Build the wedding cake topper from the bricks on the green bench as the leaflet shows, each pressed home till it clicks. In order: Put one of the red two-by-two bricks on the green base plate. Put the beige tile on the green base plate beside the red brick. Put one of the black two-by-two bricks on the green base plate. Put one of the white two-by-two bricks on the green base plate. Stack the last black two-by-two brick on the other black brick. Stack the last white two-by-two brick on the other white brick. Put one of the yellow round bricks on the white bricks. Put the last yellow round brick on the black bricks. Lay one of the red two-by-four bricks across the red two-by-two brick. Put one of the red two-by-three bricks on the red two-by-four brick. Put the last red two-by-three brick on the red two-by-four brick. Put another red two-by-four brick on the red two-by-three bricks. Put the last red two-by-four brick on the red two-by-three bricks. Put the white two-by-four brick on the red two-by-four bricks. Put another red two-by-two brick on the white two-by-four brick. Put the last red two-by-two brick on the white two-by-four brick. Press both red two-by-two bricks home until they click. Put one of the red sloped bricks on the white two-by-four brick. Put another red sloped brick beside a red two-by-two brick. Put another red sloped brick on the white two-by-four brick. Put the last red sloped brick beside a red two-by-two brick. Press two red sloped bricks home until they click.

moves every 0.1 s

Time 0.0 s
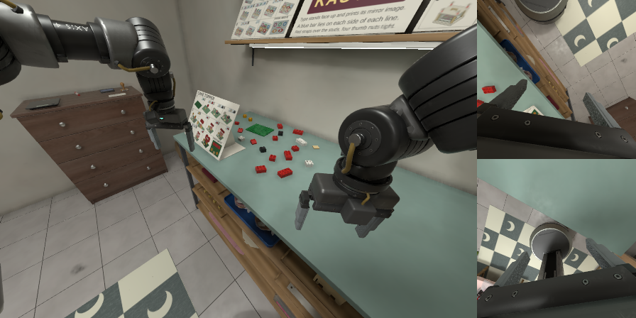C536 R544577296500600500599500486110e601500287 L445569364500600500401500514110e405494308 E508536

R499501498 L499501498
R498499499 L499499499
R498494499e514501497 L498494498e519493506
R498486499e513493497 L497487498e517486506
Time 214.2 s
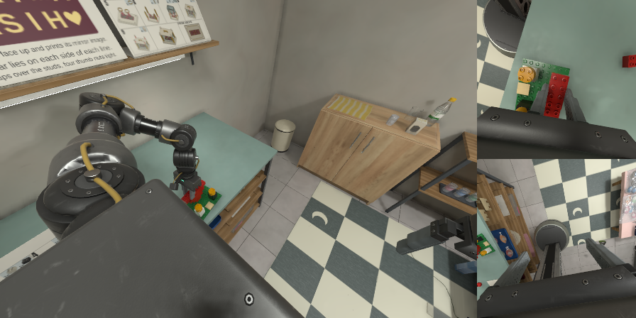C547 R581574259500600500577500436110e633500216 L445659342489598482415500552030e404561352 E540547

L501502498
L501501498
hold
hold
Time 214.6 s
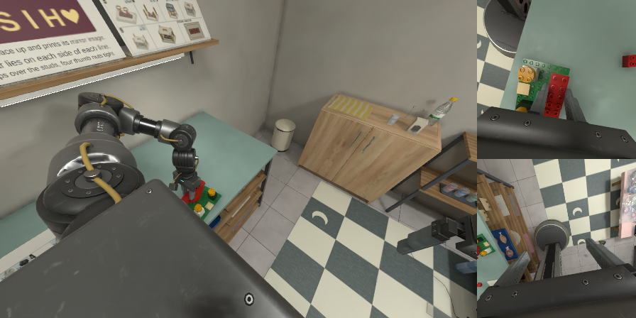C547 R581573259500600500577500436110e633500214 L445659340489598482415500552030e404561350 E540547

hold
hold
hold
hold
hold
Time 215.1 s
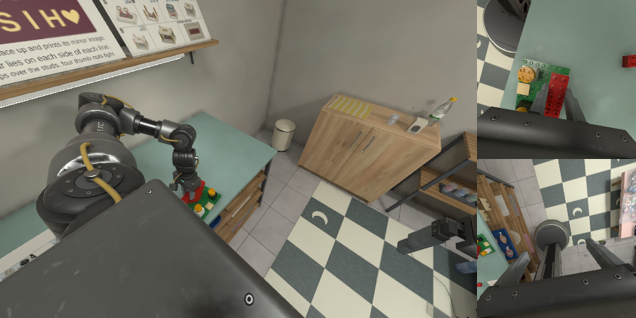C547 R581573259500600500577500436110e633500215 L445659341489598483415500552030e404561351 E540547

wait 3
L502498498
L502496498
hold
L503498499499499501500
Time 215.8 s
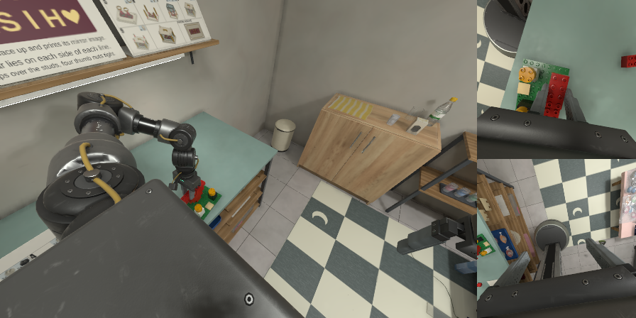C547 R581573259500600500577500436110e633500215 L445658340489598483415500552030e404560350 E540547

L503500499
L503502499
L502504498
L502505498
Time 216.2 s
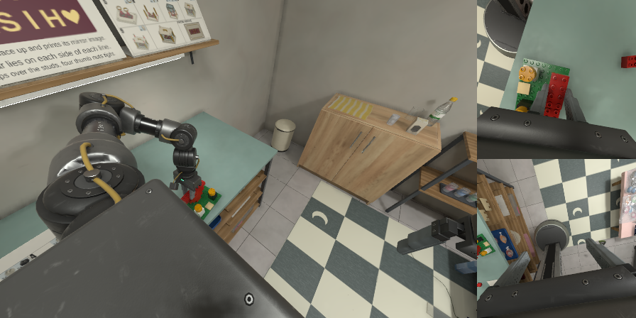C547 R581573259500600500577500436110e633500215 L445658341488598482414499551030e404561351 E540547

L502506499
L501507500
L501508500501500500500
L501510500
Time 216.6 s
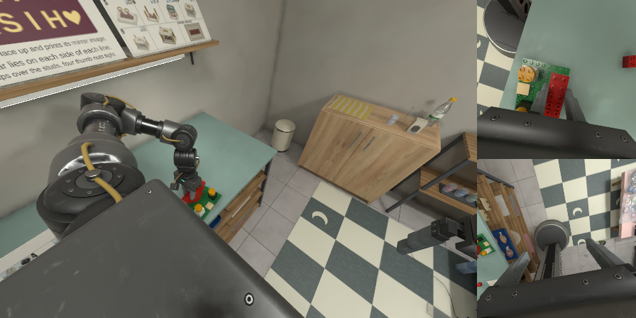C547 R581574259500600500577500436110e633500216 L445659342488598482414499552030e404561352 E540547

hold
hold
L501508501500500500500
hold
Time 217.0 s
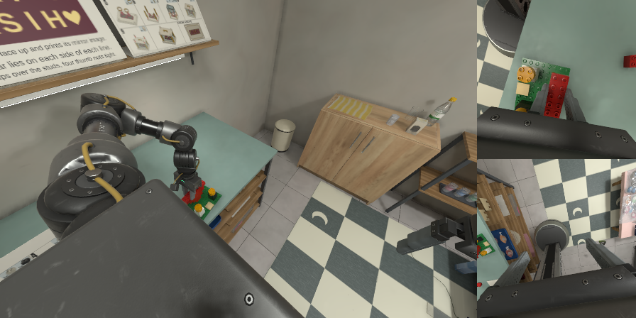C547 R581574259500600500577500436110e633500216 L445660342489598482414499552030e404561352 E540547

hold
hold
L502504499
L502501498500500501510
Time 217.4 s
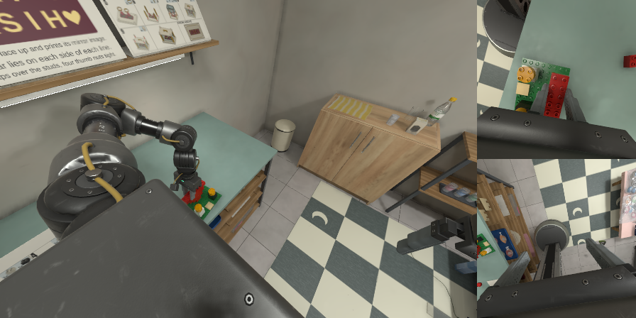C547 R581573259500600500577500436110e633500215 L445660341489598482414499552030e404561351 E540547

L502500498
Le493496496
hold
L502497497
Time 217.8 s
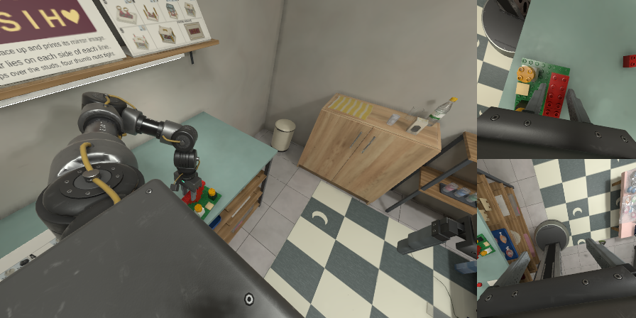C547 R581573259500600500577500436110e633500215 L445660341488598482414499552040e405561352 E540547

L502490498
L500482501500501499512
L490477505504505497500
L477476510509508495500
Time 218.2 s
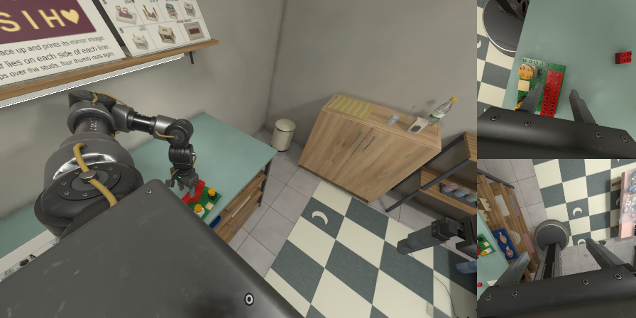C547 R581573259500600500577500436110e632500214 L442653342490599486417499555052e401558349 E540547

L461478520513508497500
L451480531516506500500
L444484536517504503500e452486445
L442488535517504504500e457490444
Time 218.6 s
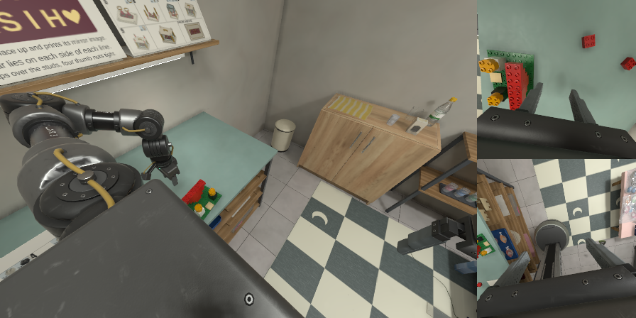C547 R581573259500600500577500436110e633500215 L423645355490599508421487561052e383551332 E540547

L440490533519504506500e462492443
L441490531520504508500e469493446
L454489526518503509500
L471489521515502509500
